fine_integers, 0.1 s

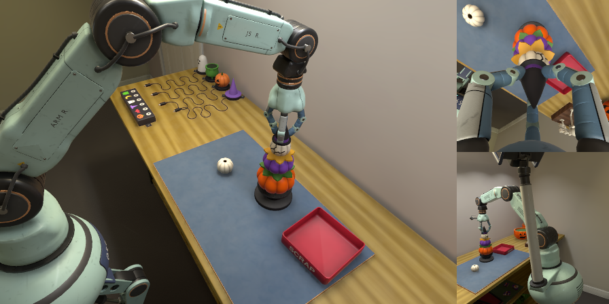R 587 -75 271, 1 -1 -100, 25 -97 1, 29, tips 0 -21 145, 19 11 145, -22 12 145. Base. Camera 147 -530 746, 38 65 -66, 86 -51 -1
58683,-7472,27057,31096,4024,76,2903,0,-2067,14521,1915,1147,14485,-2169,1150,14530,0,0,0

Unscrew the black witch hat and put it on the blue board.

58777,-7509,26957,29309,11177,97,1462,0,11,13445,-585,-276,13004,604,-400,12931,3,-1,0
